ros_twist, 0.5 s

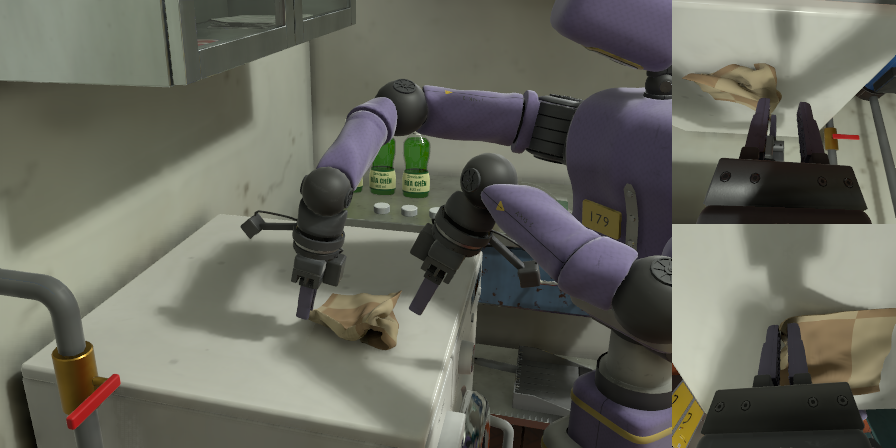R 463 -201 897, 14 -15 -98, -67 -74 2, 7. L 363 -60 950, 27 -31 -91, 77 64 0, 26. Camera 813 580 1358, -42 -83 -37, -89 46 -2

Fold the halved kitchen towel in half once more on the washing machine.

right_twist: {linear: {x: 0.149, y: -0.054, z: -0.003}, angular: {x: -0.24, y: -0.38, z: 0.37}}
right_gripper: {position: 0.007}
left_twist: {linear: {x: 0.000, y: 0.000, z: 0.000}, angular: {x: 0.00, y: 0.00, z: 0.00}}
left_gripper: {position: 0.026}
